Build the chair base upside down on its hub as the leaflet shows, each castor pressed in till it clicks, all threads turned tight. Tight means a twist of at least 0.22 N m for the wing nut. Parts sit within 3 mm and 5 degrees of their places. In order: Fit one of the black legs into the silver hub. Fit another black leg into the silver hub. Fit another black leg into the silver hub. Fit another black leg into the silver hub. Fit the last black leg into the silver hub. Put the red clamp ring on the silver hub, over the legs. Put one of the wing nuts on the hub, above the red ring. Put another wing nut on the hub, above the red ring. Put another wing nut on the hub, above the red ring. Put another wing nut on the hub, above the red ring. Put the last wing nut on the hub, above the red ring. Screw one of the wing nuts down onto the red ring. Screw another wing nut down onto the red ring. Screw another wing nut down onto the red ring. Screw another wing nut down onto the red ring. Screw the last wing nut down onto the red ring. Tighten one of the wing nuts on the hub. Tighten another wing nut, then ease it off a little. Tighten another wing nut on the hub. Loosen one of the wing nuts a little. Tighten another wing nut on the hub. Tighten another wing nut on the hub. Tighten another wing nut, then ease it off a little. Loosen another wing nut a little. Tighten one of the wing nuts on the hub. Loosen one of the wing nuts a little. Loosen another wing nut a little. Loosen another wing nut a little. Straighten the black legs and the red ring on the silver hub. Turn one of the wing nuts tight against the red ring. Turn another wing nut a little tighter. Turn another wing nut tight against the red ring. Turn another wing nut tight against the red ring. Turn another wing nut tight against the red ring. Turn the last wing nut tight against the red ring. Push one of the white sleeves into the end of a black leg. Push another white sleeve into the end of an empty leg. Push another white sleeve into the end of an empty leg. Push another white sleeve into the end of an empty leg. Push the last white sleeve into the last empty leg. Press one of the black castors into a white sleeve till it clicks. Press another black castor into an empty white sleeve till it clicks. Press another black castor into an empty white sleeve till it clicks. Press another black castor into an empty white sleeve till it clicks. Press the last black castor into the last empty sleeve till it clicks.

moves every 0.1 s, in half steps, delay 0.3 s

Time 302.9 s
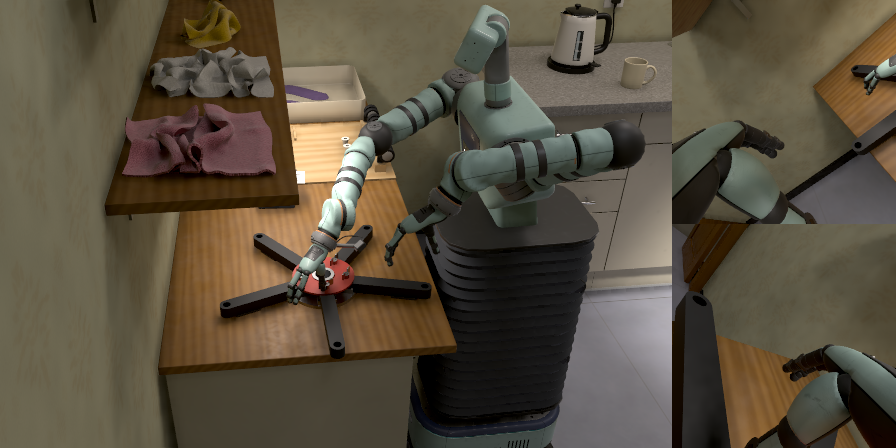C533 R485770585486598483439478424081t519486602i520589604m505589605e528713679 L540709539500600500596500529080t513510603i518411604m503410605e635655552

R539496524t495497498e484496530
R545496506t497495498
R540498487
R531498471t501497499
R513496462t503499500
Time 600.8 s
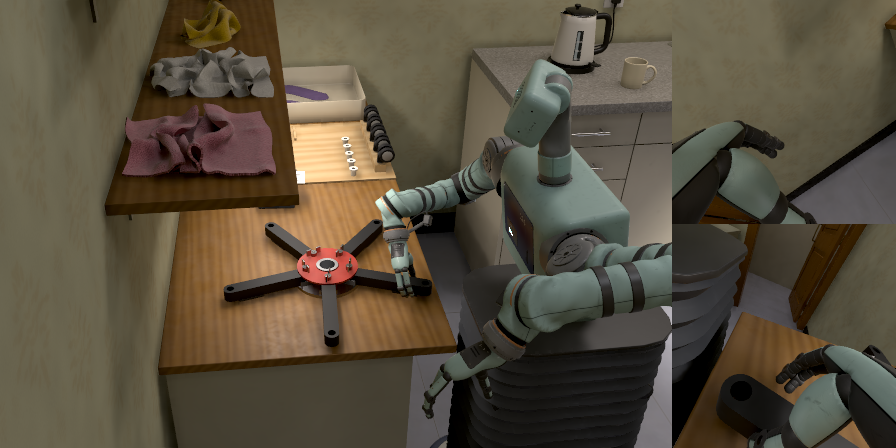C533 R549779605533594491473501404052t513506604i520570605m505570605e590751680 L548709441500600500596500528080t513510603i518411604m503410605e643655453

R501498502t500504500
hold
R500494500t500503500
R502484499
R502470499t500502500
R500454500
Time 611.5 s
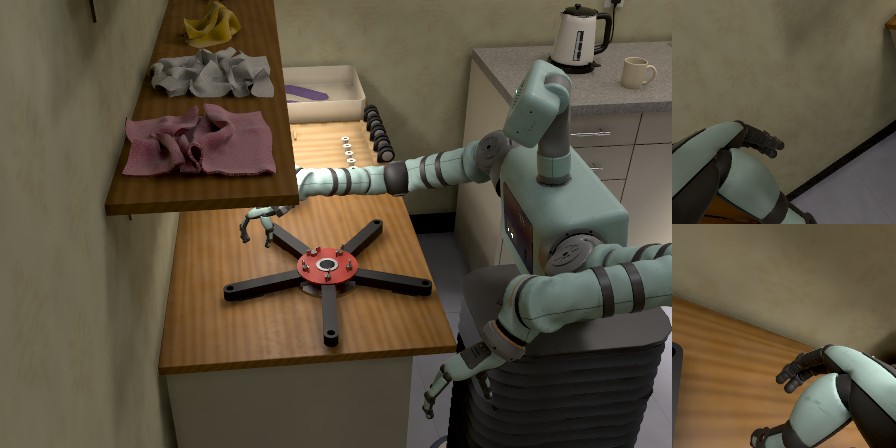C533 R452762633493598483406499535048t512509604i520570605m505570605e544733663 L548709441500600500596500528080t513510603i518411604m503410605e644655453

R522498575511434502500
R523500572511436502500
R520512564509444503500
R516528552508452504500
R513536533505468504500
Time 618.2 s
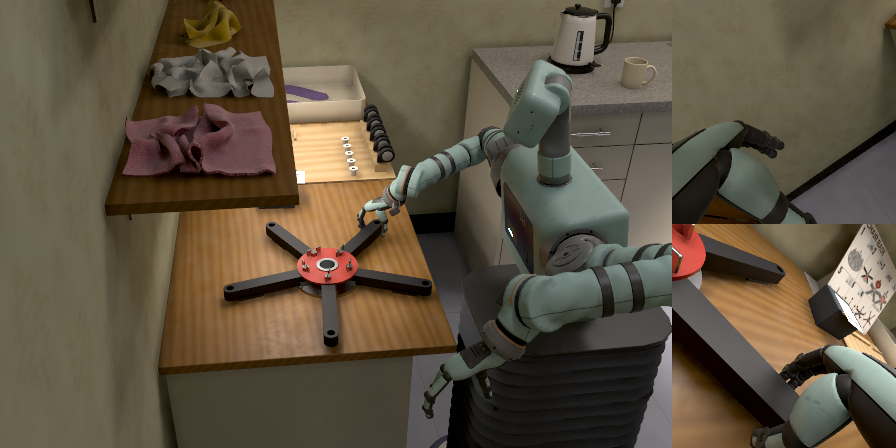C533 R528778668500600500416500554049t513509604i520570605m506570605e610726697 L548709441500600500596500528080t513510603i518411604m503410605e644655453

R507498495i500496500m500496500
R507498495i500495500
Ri500494500m500495499
Rm500494499
R500498500i500493500m500493499
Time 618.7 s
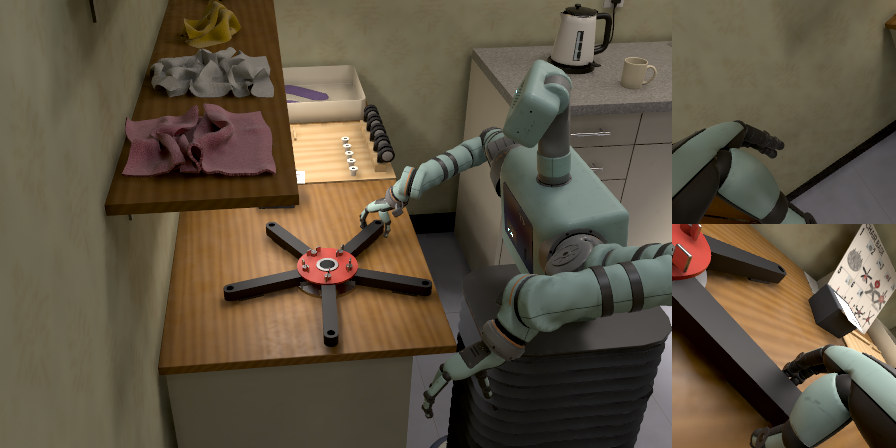C533 R530778667500600500416500554052t512509604i520573605m506573606e611726697 L548709441500600500596500528080t513510603i518411604m503410605e644655453

R495496503
R497496502i499494499
Ri499495500m500496500
hold
Ri500497500
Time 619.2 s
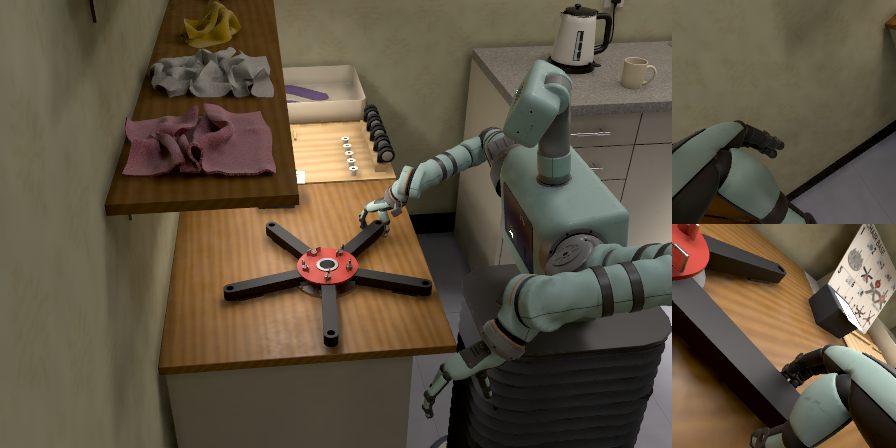C533 R529778668500600500416500554048t512509604i520569605m506569605e611726697 L548709441500600500596500528080t513510603i518411604m503410605e644655453

R502494499m500498500
R503484498i500498500
R503468498t500503500
R502446499t500509500i500499500m500499500
R502428499500498500500t500502500
R495414493500488500500t500506500i500497500m500496500
R489412488500478500500t501508499i500494499m500494499
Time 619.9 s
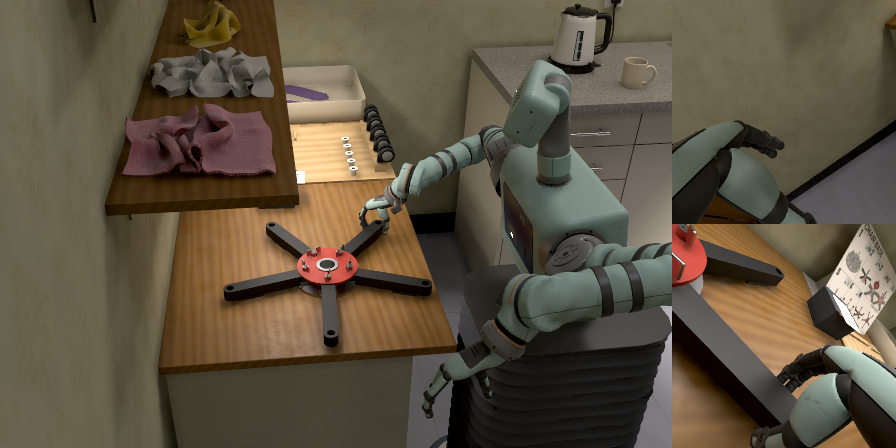C533 R529775668500600500416500554047t513509604i520568605m506568606e610724697 L548709441500600500596500528080t513510603i518411604m503410605e644655453

R481428484502466499500t500504500i500496500m500496500
R477448477502456499500t500503500i500495500m500495500
R472470473500448500500t500499500i500500501m500500501
R468488471498440501500t500505499i500498499m500498499
R466496468498434501500t500501500i500498500m500498500
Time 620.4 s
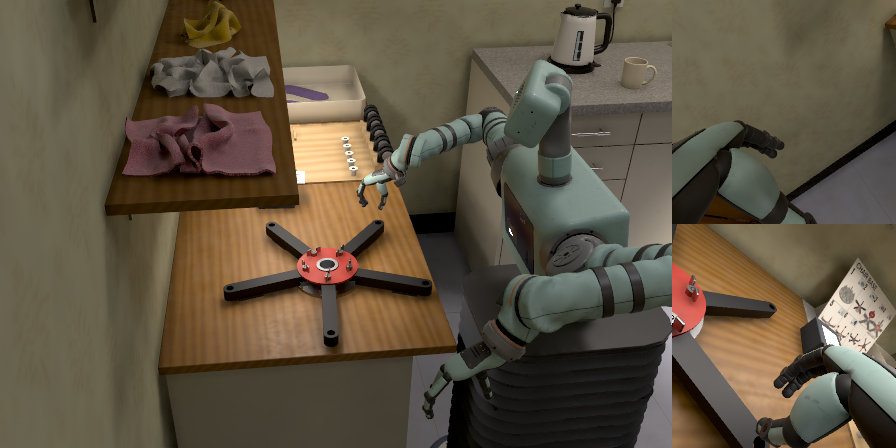C533 R526755665500600500408500539031t513519604i520563605m505562605e608712700 L548709441500600500596500528080t513510603i518411604m503410605e643655453

R465498466498432501500t500501500e470508499
R465498466498432501500t500505499i500496499m500496499e458510495
R466498465498432501500t500499500i500499500m500499500e449508493
R466498465498432501500t500498501m500501500e444508492
R465498466498432501500e436514488
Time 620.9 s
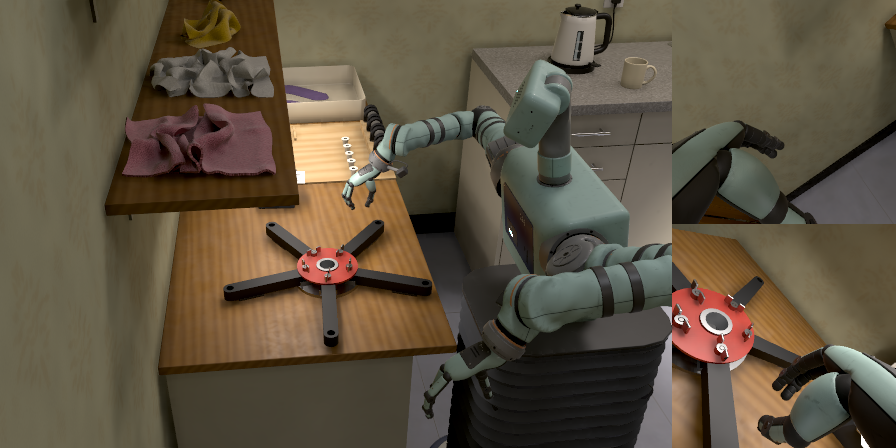C533 R517751657501600501402501482026t513521604i520560605m505559605e602712701 L548709441500600500596500529080t513510603i518411604m503410605e643655453

R465498466500432500500e426522480
R465498466500432500500e421528474
R465498466498432501500e416530466
R466498465498432501500
R469496468500438500500
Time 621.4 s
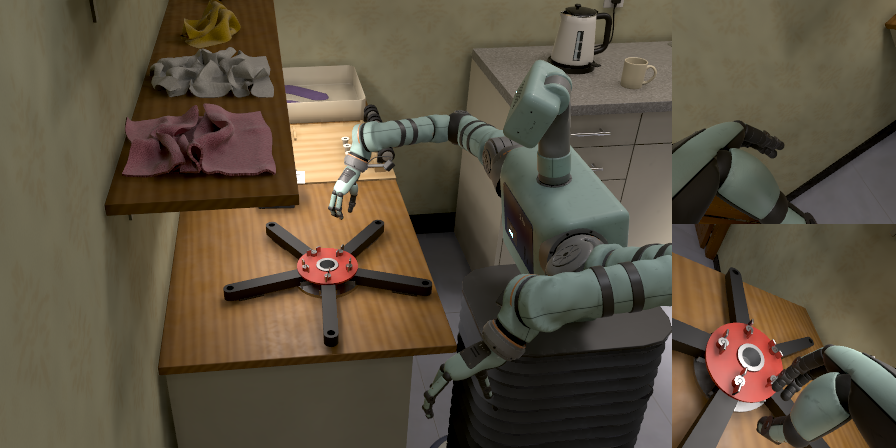C533 R507751647500600501433501425027t513520605i520559605m505559605e585715698 L548709441500600500596500529080t513510603i518411604m503410605e644655453

R474496472500448500500
R481496479500460500500
R487496485501472502500
R494496492501486502500
hold
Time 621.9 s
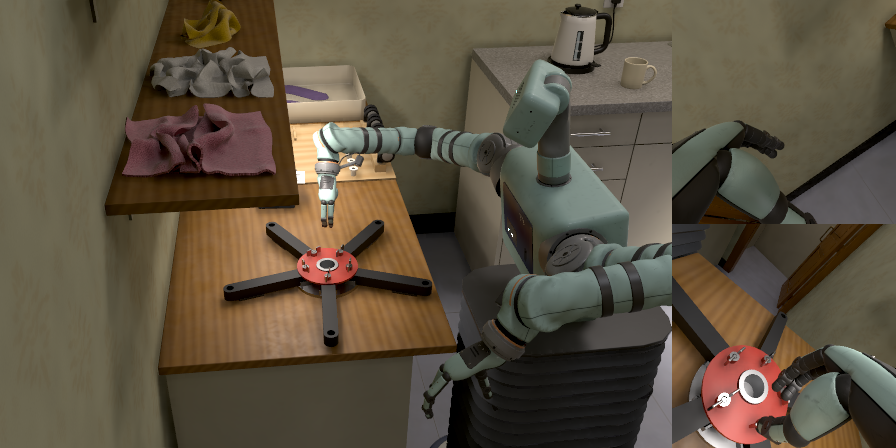C533 R497751638501600500488500401027t513520605i520559605m505559605e563721687 L548709441500600500596500528080t513510603i518411604m503410605e644655453

R501498502500500500500
hold
R503498501
R502500496
R498508482500494500500
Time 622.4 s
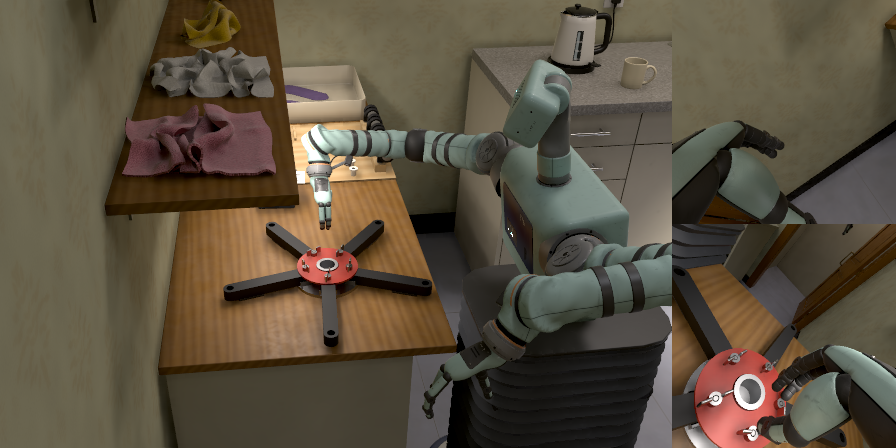C533 R495751636500600500502500400027t513520605i520559605m505559605e558721684 L548709441500600500596500529080t513510603i518411604m503410605e644655453

R492520464500488500500
R486530444498484501500
R484538431498480501500
R486538430501480502500
R488534436501482502500
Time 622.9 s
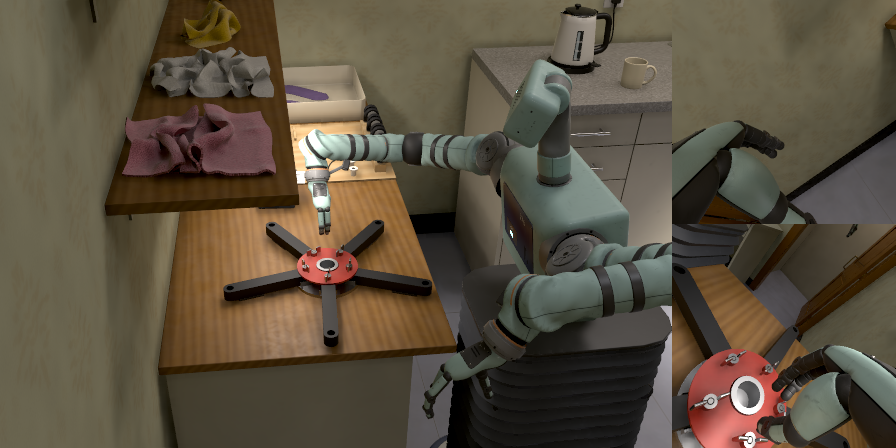C533 R494754632500600500507500400027t513520605i520559605m505559605e555723681 L548709441500600500596500529080t513510603i518411604m503410605e644655453

R490530454499486503500
R495524472499492503500
R501512487500496500500
hold
hold
